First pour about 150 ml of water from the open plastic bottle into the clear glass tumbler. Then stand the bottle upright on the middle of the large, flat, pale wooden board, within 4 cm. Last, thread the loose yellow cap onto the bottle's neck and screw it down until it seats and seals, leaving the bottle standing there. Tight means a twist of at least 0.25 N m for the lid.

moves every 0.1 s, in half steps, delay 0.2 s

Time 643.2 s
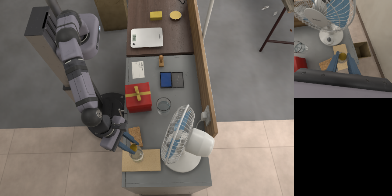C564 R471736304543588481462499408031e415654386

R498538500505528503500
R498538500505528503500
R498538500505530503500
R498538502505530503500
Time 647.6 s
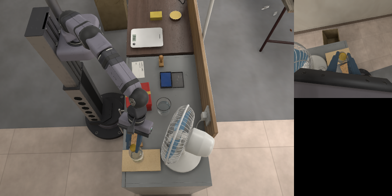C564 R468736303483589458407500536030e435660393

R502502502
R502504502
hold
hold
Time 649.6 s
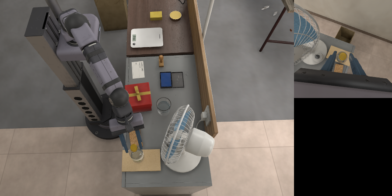C564 R470737303512589457404500472050e424646395

R502500502500448500500
R502500502500446500500
R502500502500446500500
R502502502500448500500
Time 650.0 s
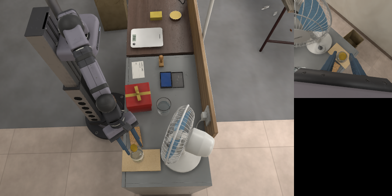C564 R470737304528589465422500437050e419646393

R503500504498448500500
R501500504498448500500
R498500502500452500500
R500502502500458500500
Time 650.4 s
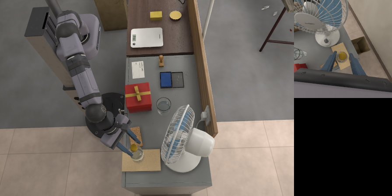C564 R471736304540589479453500412050e416651388

R500502502500466500500
R500500502500478500500
R500500502500488500500
hold
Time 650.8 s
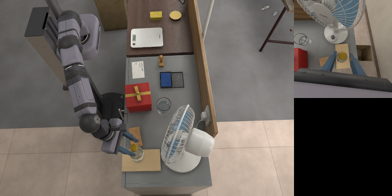C564 R471736305545589492484500401050e415662382

hold
hold
hold
hold
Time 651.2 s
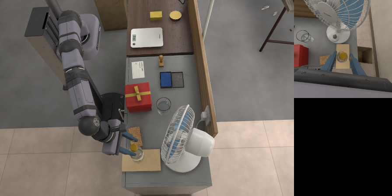C564 R471736305545589495489500401050e415664381

R500498498
hold
R500500498
hold
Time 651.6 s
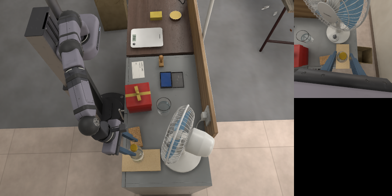C564 R471736305545589495489500401050e415664380

hold
R500500500500500500460
R500500500500500500460
R500500500500500500469
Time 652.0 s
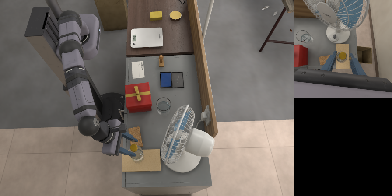C564 R471736305545589495489500401050e415665380

hold
R500502500
R500508502500502502500
R498514502500506502500
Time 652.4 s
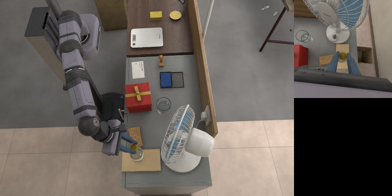C564 R471736305545589495489500401031e415665380

R498520502502514502500
R498524500503520504500
R498526502503526504500
R498526502503532504500
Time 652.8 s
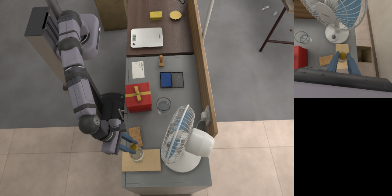C564 R471736305545589492483499401031e415662381

R498526502503536504500
R498526502505538503500
R498526502505536503500
R500526502505536503500
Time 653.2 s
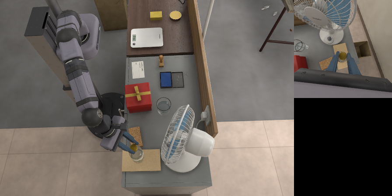C564 R471736304542589482461499408031e416654386

R498524502505536503500
R498524502504536501500
R498524502504536501500
R501524504504536501500
